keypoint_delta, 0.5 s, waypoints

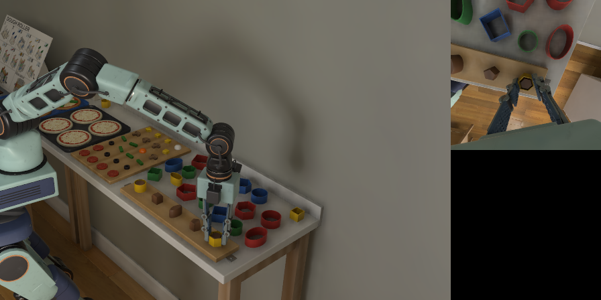R 19 924 1220, 0 100 1, 96 0 -29, 33. Base. Camera 968, 2 48 88, 100 -5 0

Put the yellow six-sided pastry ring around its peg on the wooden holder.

R500501500485500504514500496
